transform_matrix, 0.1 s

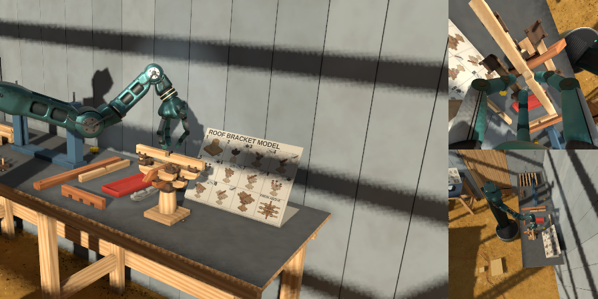R 616 233 274, -1 -5 -100, -100 5 0, 34, tips 0 -23 152, 27 15 153, -18 11 153. Base. Camera 806 -1200 696, 0 96 -29, 100 2 7
matrix: -0.049 -0.999 -0.007 0.616 -0.998 0.049 -0.048 0.233 0.048 0.005 -0.999 0.274; gripper: 0.034; thumb: 0.000 -0.023 0.152; index: 0.027 0.015 0.153; middle: -0.018 0.011 0.153
base: 0.000 0.000 0.000

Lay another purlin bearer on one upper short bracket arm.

matrix: -0.046 -0.999 -0.009 0.617 -0.998 0.046 -0.049 0.234 0.050 0.007 -0.999 0.276; index: 0.027 0.016 0.153
